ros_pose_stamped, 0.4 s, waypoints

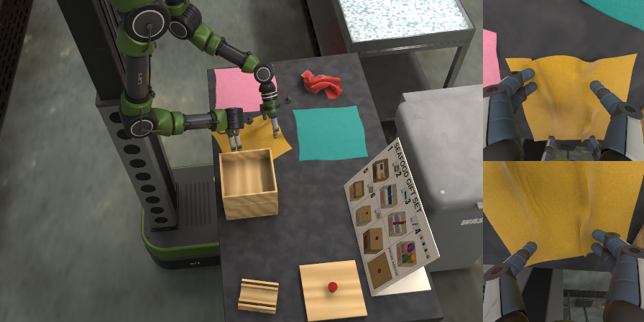R 261 -92 34, 0 0 -100, 19 -98 0, 85, tips 0 -51 145, 12 51 147, -12 51 147. L 418 -24 33, 0 0 -100, 19 -98 0, 84, tips 0 51 146, 12 -51 147, -12 -49 146. Base. Camera 300 -1272 1566, -1 58 -81, 99 -8 -7
right_pose: {position: {x: 0.2607, y: -0.0917, z: 0.0338}, orientation: {x: 0.995, y: 0.096, z: 0.001, w: 0.001}}
right_gripper: {position: 0.0849}
right_thumb: {thumb_x: 0.0000, thumb_y: -0.0510, thumb_z: 0.1454}
right_index: {index_x: 0.0115, index_y: 0.0509, index_z: 0.1466}
right_middle: {middle_x: -0.0115, middle_y: 0.0512, middle_z: 0.1469}
left_pose: {position: {x: 0.4175, y: -0.0241, z: 0.0334}, orientation: {x: -0.995, y: -0.095, z: 0.000, w: 0.001}}
left_gripper: {position: 0.0838}
left_thumb: {thumb_x: 0.0000, thumb_y: 0.0507, thumb_z: 0.1455}
left_index: {index_x: 0.0115, index_y: -0.0513, index_z: 0.1468}
left_middle: {middle_x: -0.0115, middle_y: -0.0491, middle_z: 0.1463}
base: {forward: 0.0000, left: 0.0000, turn_left: 0.000}

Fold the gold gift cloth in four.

right_pose: {position: {x: 0.2635, y: -0.1065, z: 0.0242}, orientation: {x: 0.989, y: 0.150, z: 0.000, w: 0.007}}
right_gripper: {position: 0.0834}
right_thumb: {thumb_x: 0.0000, thumb_y: -0.0508, thumb_z: 0.1455}
right_index: {index_x: 0.0115, index_y: 0.0505, index_z: 0.1466}
right_middle: {middle_x: -0.0115, middle_y: 0.0497, middle_z: 0.1469}
left_pose: {position: {x: 0.4122, y: 0.0028, z: 0.0243}, orientation: {x: -0.989, y: -0.150, z: 0.002, w: 0.004}}
left_gripper: {position: 0.0834}
left_thumb: {thumb_x: 0.0000, thumb_y: 0.0508, thumb_z: 0.1455}
left_index: {index_x: 0.0115, index_y: -0.0494, index_z: 0.1467}
left_middle: {middle_x: -0.0115, middle_y: -0.0502, middle_z: 0.1463}
base: {forward: 0.0000, left: -0.0001, turn_left: 0.000}
